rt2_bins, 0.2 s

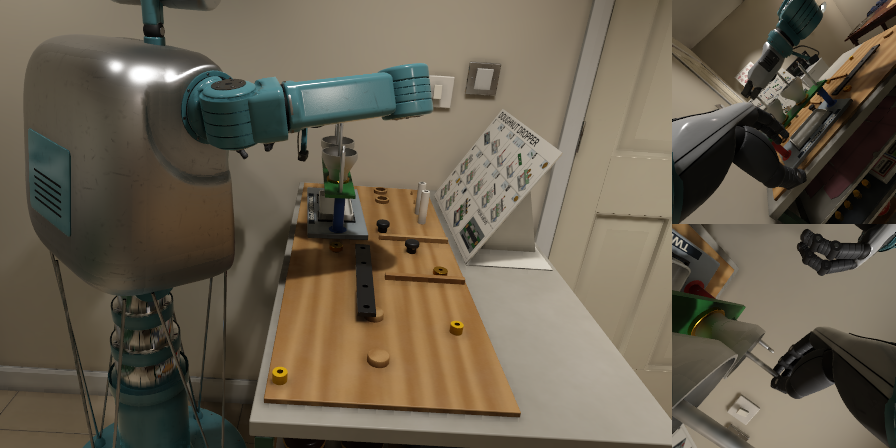R 505 -67 246, 96 -26 -10, 26 97 -2, 3, tips 15 37 124, 21 56 125, 4 56 125. L 388 103 141, 20 -37 -91, -44 79 -42, 54, tips 15 -12 125, 21 -81 126, 4 -82 125. Base. Camera -442 -932 532, 68 61 -41, 69 -72 7

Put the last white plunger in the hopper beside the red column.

0 128 128 124 128 128 128 254 128 128 128 128 128 128 128 128 128 128 128 128 128 128 128 110 128 128 128 128 128 128 128 128 128 128 128 128
